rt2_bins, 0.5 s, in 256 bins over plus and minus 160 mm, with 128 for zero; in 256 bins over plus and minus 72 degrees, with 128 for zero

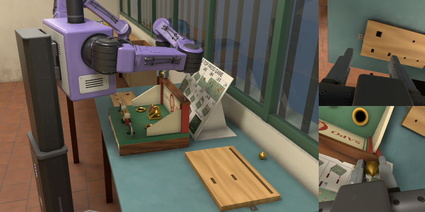R 442 31 216, 0 0 -100, -34 94 0, 27. L 401 370 171, 0 0 -100, -20 -98 0, 69. Base. Camera -299 -1202 653, 47 80 -38, 86 -50 0

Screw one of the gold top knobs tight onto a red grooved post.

0 129 131 128 128 128 22 189 128 128 128 128 128 128 68 128 128 128
